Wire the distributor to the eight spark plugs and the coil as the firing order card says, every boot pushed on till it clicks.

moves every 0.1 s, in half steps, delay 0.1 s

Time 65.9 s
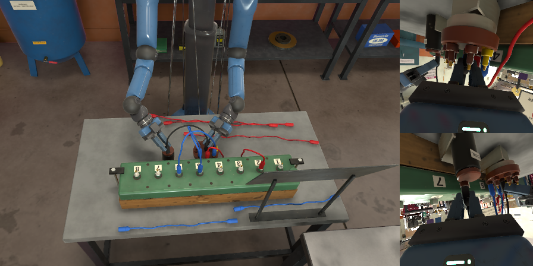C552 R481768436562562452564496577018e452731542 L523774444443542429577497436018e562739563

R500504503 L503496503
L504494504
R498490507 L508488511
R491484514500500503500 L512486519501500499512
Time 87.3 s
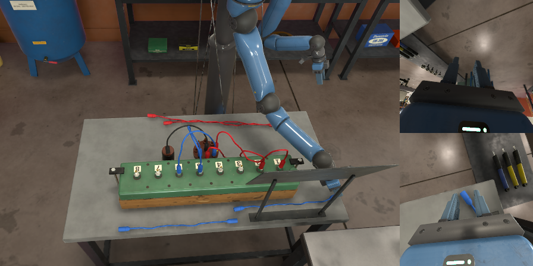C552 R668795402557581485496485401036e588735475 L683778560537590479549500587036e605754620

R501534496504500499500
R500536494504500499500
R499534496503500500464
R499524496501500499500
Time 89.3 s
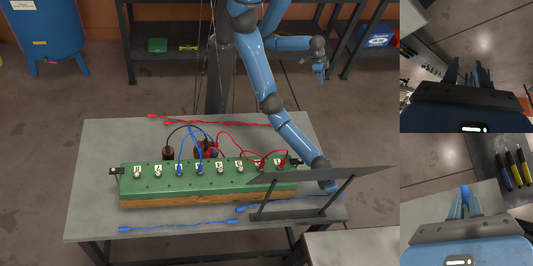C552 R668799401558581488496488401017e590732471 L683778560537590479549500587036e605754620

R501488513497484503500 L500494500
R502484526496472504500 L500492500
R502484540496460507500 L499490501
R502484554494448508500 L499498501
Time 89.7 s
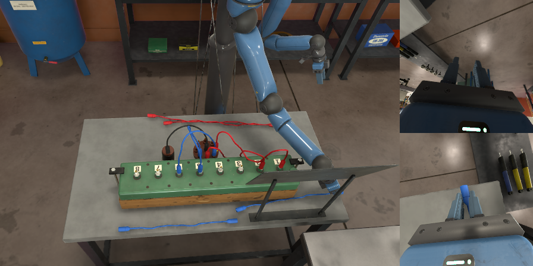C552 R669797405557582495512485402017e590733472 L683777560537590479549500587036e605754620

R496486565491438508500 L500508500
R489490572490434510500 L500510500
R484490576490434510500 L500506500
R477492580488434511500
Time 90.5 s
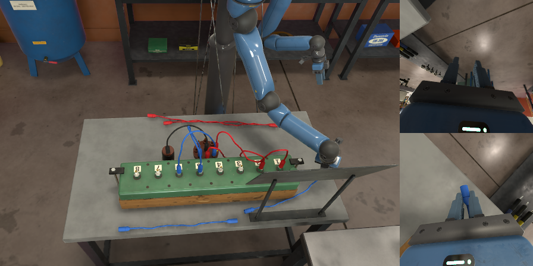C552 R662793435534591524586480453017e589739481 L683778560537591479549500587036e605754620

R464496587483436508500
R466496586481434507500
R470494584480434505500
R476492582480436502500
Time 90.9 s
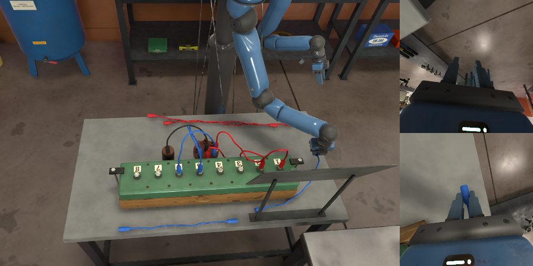C552 R654792456515596522598483509017e585747496 L683778560537590479549500587036e605754620

R481490579480436500500
R487488576480436497500
R493486573482436495500
R499484571485434493500
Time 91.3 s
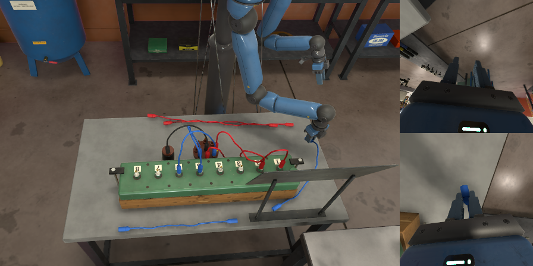C552 R650790471507599513585487551017e581751505 L683778560537590479549500587036e605754620

R503484569486434491500
R507486568486436491500
R511486567487436490500
R516486565490434487500
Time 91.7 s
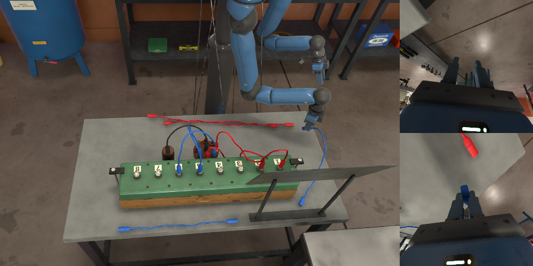C552 R651786488509599504544492590017e575754514 L683778560537590479549500587036e605754620

R516488565492434486500
R516488565493434487500
R516490563496436487500
R516492560499438487500
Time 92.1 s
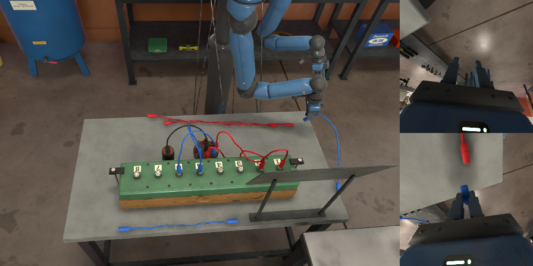C552 R654784501516599504500496600017e573755517 L683778560537590479549500587036e605754620

R517492556499440487500
R513494546499452490500
R511496534502464493500
R505498520501478496500
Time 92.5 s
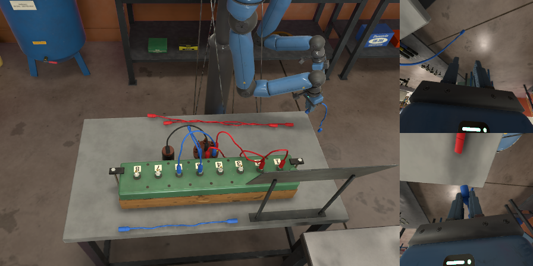C552 R658782514522597511455499589017e572755519 L683778560537590479549500587036e605754620

R503498509500490497500
hold
hold
R500500500
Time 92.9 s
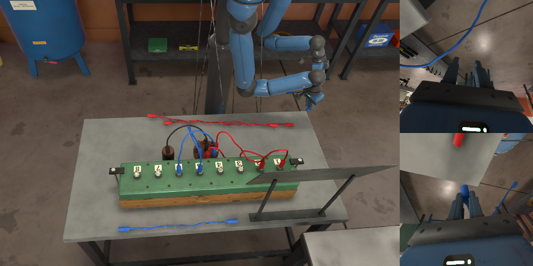C552 R659782516522597513448500586017e572755519 L683778560537590479549500587036e605754620

hold
R500498500
R500488500e500490500 L500490500e500490500
R500474500e500474500 L500474500e500474500
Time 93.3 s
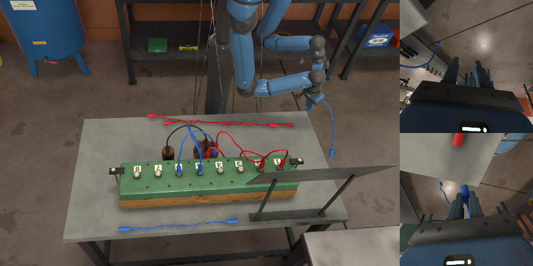C552 R659782516522597513449500586017e572754519 L683778560537591479549500587036e605753620

R500460500e500462500 L500458500e500462500
R499450501e503458500 L499450501e501458499
R499448501e504458499 L499448501e503460497
R500454500e503460500 L500456500e501460499
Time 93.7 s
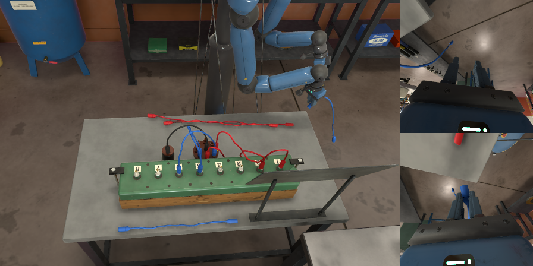C552 R659774516522597513449500586017e573748519 L683770560537590479549500587036e605747620

R500460500e500460500 L500460500e500460500
R500470500e496460501 L500470500e497458503
R500486500e494474500 L500486500e496470504
hold
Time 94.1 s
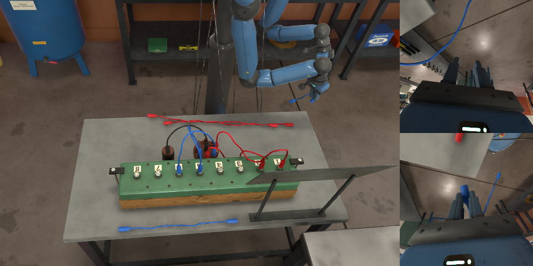C552 R659765516522597513449500586017e572737519 L684761560537591479549500587036e605737620

hold
hold
hold
hold
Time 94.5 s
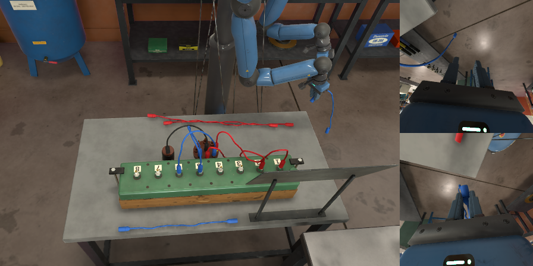C552 R659765516522597513449500586017e572737519 L684761560537590479549500587036e605737620

hold
hold
B499499496
B496496489
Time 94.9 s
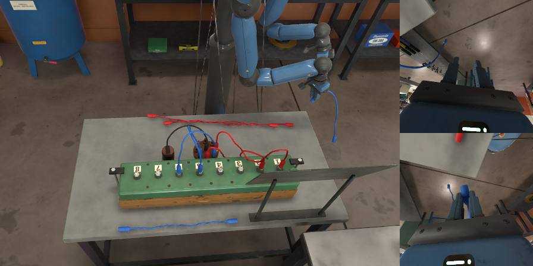C552 R659765516522597513449500586017e572737519 L683761560537590479549500587036e605737620

B492493480
B489490471
B486488462
B483486454
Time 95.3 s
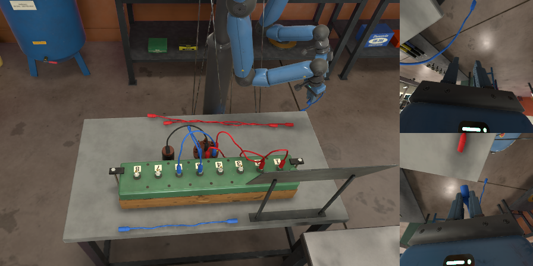C552 R652765511523597512454500589017e565737519 L679761553536591477554500584036e603737618

B480484446
B478482440
B476480434
B474478430
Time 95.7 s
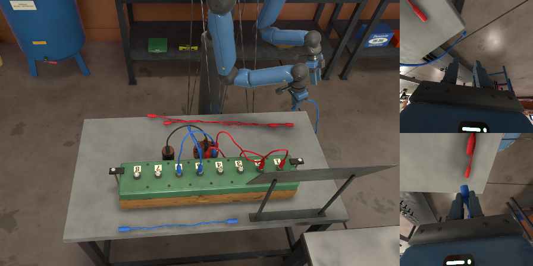C552 R625765498525597508471500596017e539737522 L660761534531591471568500573036e597737611

B472477426
B471477423
B471477420
B470477420
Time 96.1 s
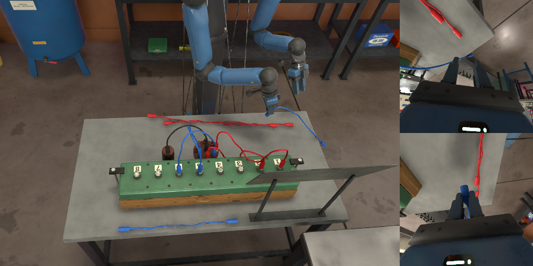C552 R589765488526597502494500600017e511737533 L631761516524591465583500555036e588737605

B470476421
B471476421
B472477423
B473479427
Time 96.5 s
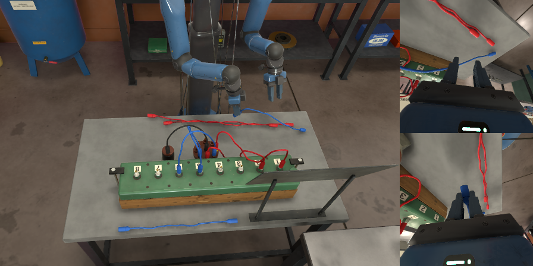C552 R551765488526597495518500598017e485737550 L598761504514591460594500534036e578737601

B475480432
B477481438
B479483444
L503500500 B482485451
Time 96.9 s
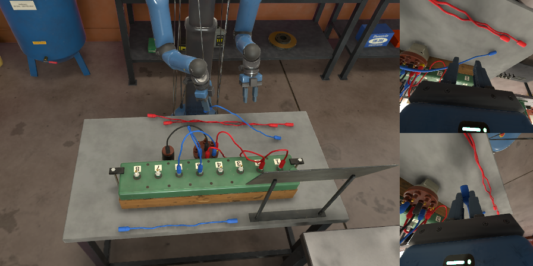C552 R523765493524597491536500593017e472737563 L572761501507590458599500516036e571737600

B485487458
B488489466
B491492475
B495495484
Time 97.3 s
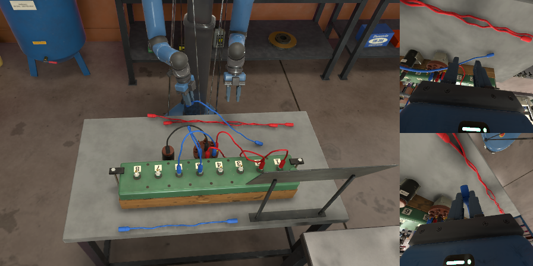C552 R502765502523597487548500587017e461737579 L552761502501590457600500502036e565737601

hold
hold
hold
hold
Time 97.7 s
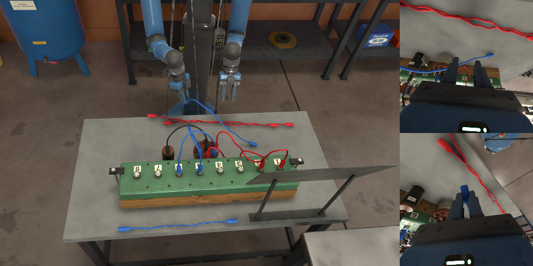C552 R499765503522597487550500587017e460737580 L550761502500590457600500500036e564737600

hold
hold
hold
hold
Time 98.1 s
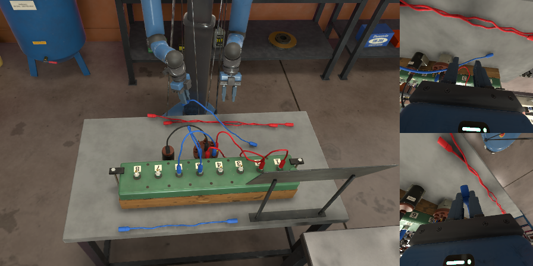C552 R499765503522597487550500587017e460737580 L550761502500590457600500500036e564737600

hold
R501490499 L506494497500502500500
R500476500 L511490497499506501500
R504456499497498494500 L523498495496514501500
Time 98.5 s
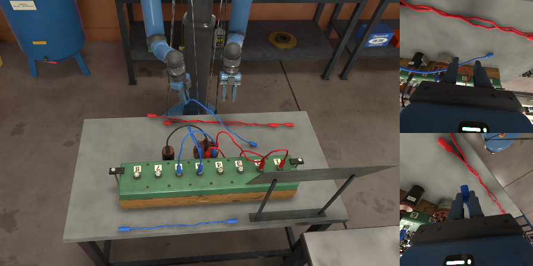C552 R499764502522597487550500587017e460737579 L550761502500590457600500499036e564737600

R510444496493496487500 L534512489494522503500
R526458489486492474500 L547526480494530503500
R541476482480490461500 L559534471494536503500
R547482480477488453500 L567542463491544503500
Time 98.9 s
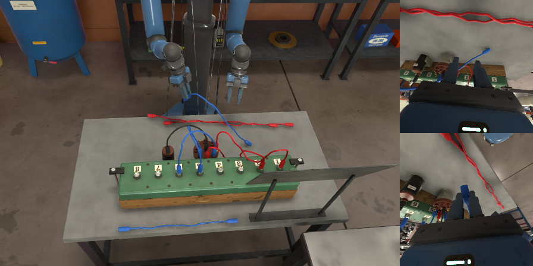C552 R504754501536591481546500589017e459738580 L559764499489589455598502480036e556737599

R548480481477488450500 L571550462486548503500
R547482483480488450500 L573550475480548505500
R544486485481490454500 L568548490476542507500
R534488489484494463500 L550542497479532507500
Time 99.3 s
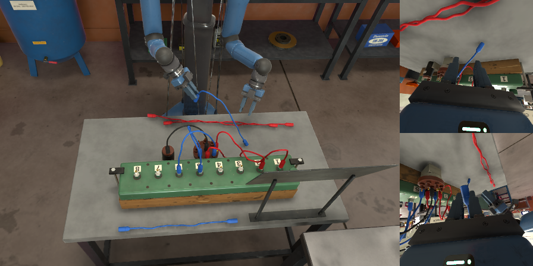C552 R513750497565572473539500592017e457738584 L572773492471583453587502450036e554739590

R524490493489496472500 L530536496483522505500
R514492495493498481500 L513524496491512503500
R506496497496498490500 L501514496
hold
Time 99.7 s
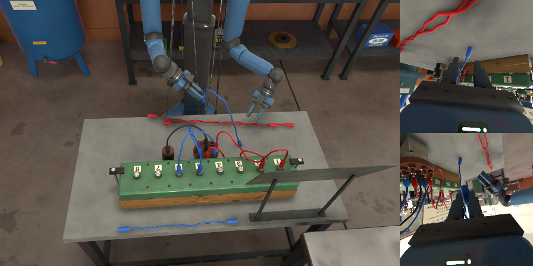C552 R519748495580553470535500594017e456739588 L580782491458575449576499435036e556739584

R500500500
hold
hold
hold
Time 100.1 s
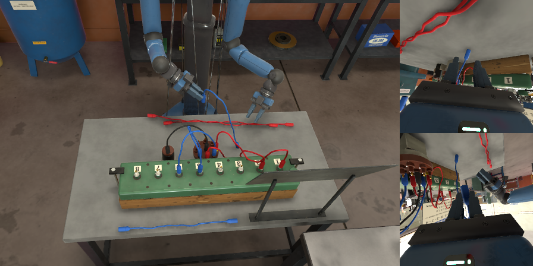C552 R519748495580552470535500594017e456739588 L580782491459576450576499436036e556739584

L493504493499500499500
L486510486500500497500
L478520477501500496500
L472526468502498493500
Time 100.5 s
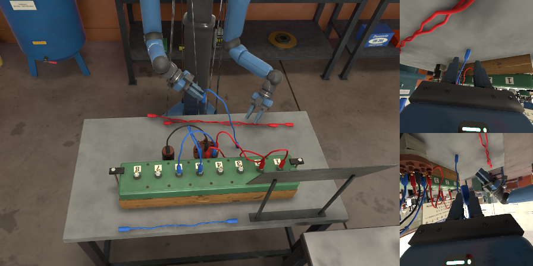C552 R519748495580552470535500594017e456739588 L578783489459576449576498436036e556739584

L470526463500498492500
L470528463500498492500
L470528463502496490500
L471530464503496489500
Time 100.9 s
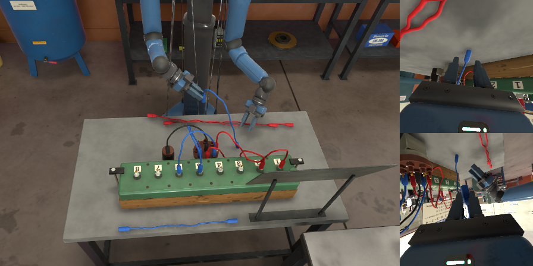C552 R519748495580552470535500594017e456739588 L571790480465579450577494437036e558739582

L472532463502496487500
L475532463502496484500
L482534467505494479500
L489534472505490476464
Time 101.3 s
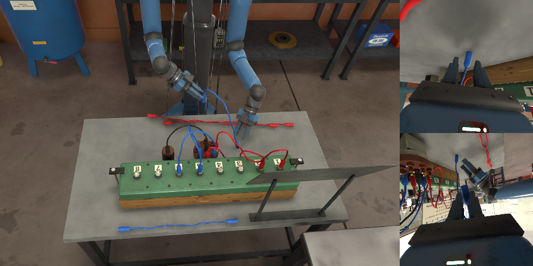C552 R519748495580552470535500594017e456739588 L566797473474583450578488439036e560739579

L495526483505492479500
L500514492502494484500
L501504496
hold
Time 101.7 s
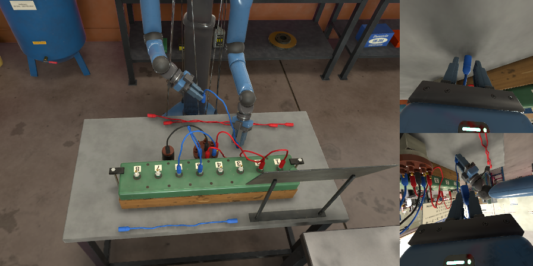C552 R519748495580552470535500594017e456739588 L564802469491587452579476443032e560739576

hold
hold
L500496500
L500492500
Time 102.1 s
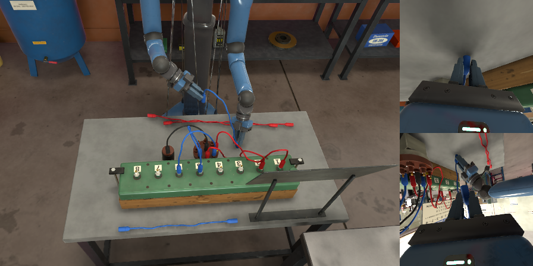C552 R519748495580552470535500594017e456739588 L564802469491587452579476443018e560739576

L499484501
L500478503
L500476500
L500478500
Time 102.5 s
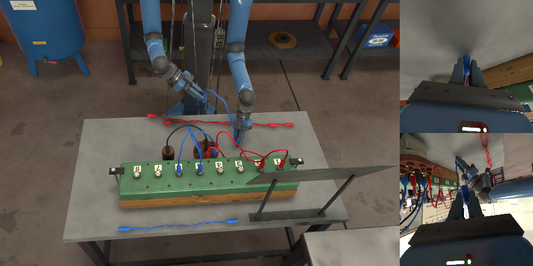C552 R519748495580552470535500594017e456739588 L564799469491587451579476443018e560739576

hold
hold
L500500500
hold
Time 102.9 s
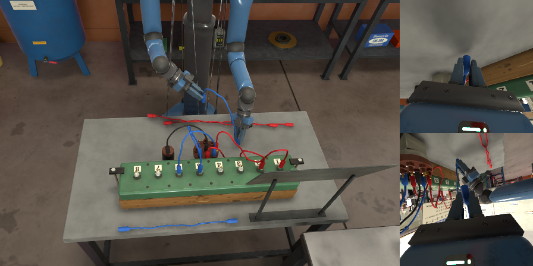C552 R519748495580552470535500594017e456739588 L564797469491587452579477443018e560739576

L500496500
R503498497500504500500 L500486500
R504496493501510501500 L499472499500502500500
R507500487503520503500 L497450491500504503500
R512506480503528503500 L493428481500506506500
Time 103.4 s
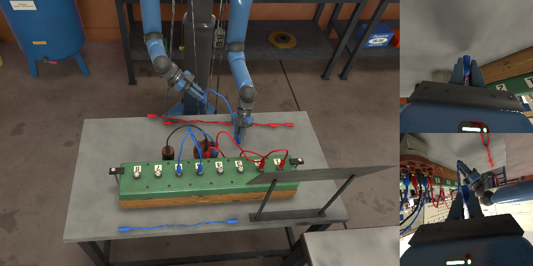C552 R519748493578553466540500592017e456739588 L564792468490587452578477442018e560739576

R513512473503536503500 L489406466498510510500
R515516469504542504500 L485394456497516514500
R515518466504546501500 L485388450495518515500
R515518464503546500500 L484388449495518515500
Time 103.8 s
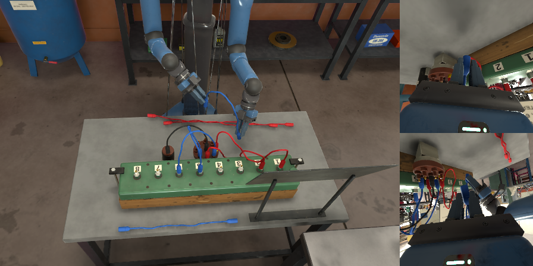C552 R522751488566556450561499579017e456739590 L562774462481585452575481437018e561739568

R515518464501546499500 L483388447497518514500
R513520462503546497500 L478390443497520514500
R513522462501546496500 L472404430497522514500
R514522459500546494500 L462424417497524514500
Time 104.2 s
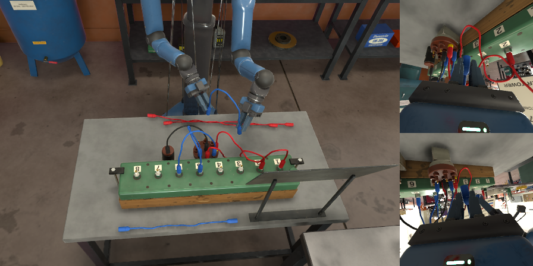C552 R525755480546557432584496554017e459739588 L558750450465581453567487427018e565735549

R512524461499546493500 L452458404501524513500
R511524462496546493500 L447488399503524511500
R512522452494538494500 L447510404504520510500
R511518439496530496500 L452526416506518506500
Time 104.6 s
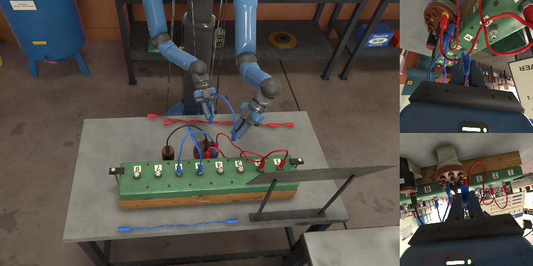C552 R528760471522554419597493522017e466737582 L548739430449577462553494416018e567723526

R505514439499518496500 L460542430504514504500
R504508446 L468552447503510503500
R502504456 L481556469500506500500
R502502470 L490554484501504499500
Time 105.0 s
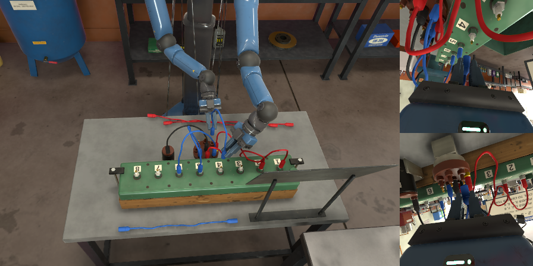C552 R530764457512552415599490508017e475733570 L538749413441576472543500409018e565707509

R500500483 L497540497
L500520500
R500500500
R500500500
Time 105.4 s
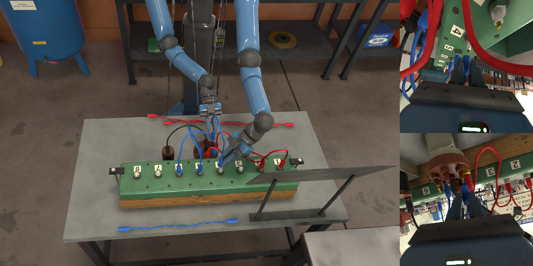C552 R530764454512552415599490508017e476732568 L537756412441577473541500409018e565705507

L500500503
hold
hold
R501500501499500504500 L504500501499500501500
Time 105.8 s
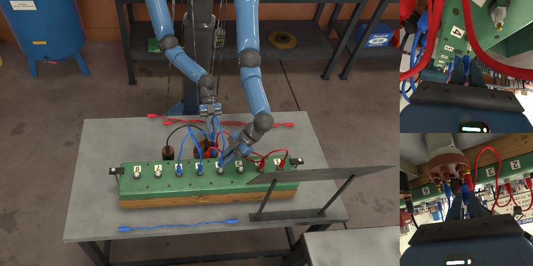C552 R530764453512552415599490508017e476732567 L537756412442577473542500409018e565705507

R503502500497500506500 L507502502
R503506500 L504504501
R501510499 L501508501
R500518500 L500518500
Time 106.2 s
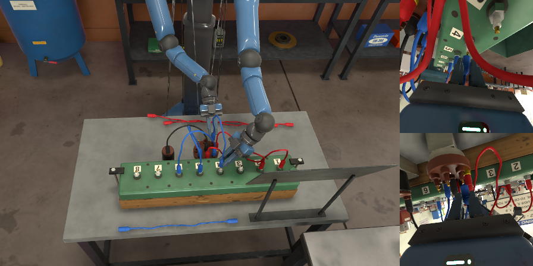C552 R531765453511551415599493508017e476731567 L538757412441576473542499409018e566705508

R499524501 L500524500
R499526501 L500526500
R500526500 L501526501
R499530499 L503528500
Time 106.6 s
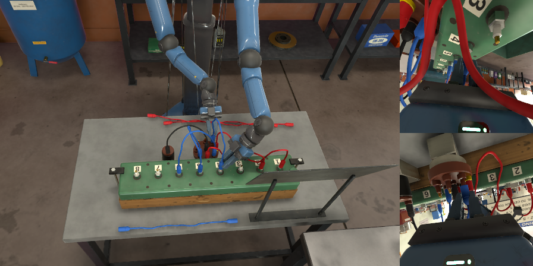C552 R531770454511551415599493508017e476731567 L538761412441576473541500409018e566704507

R494538497 L503534500
R493544496 L504536499501500499500
R492552494 L504542499
R490558493 L506546497
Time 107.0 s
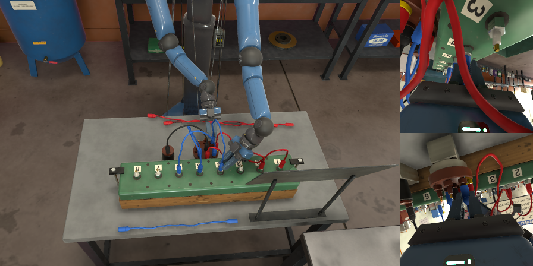C552 R531772454512547412599492509017e477731566 L538763412440574470542497409018e567702505

R490560493 L506546497
R490560493513502504500 L506546497
R490562493 L506548497
hold
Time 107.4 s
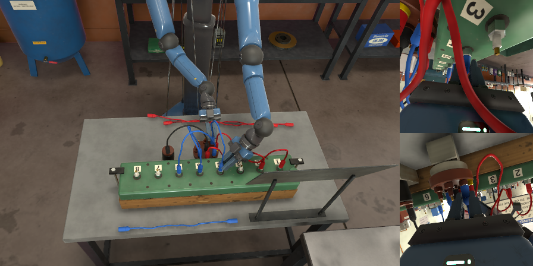C552 R530773454512545411599492509017e477730566 L538764412439574470542497409018e567699503

hold
R496534496517502503510 L503532497509500495511
R501510499517502503507 L499516499
R501504499 L499512501
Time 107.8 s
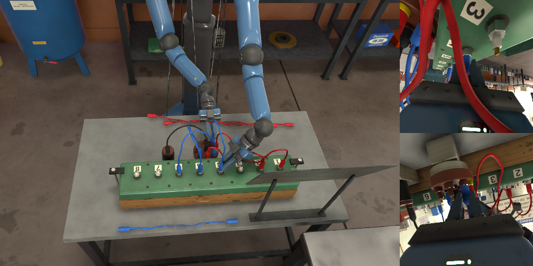C552 R530773454512546412599492509017e477731566 L538764412439574470542498409018e567701504

R503502500 L497502500
R501492504 L504486504
R498488513 L508476511
R497488520 L514462514
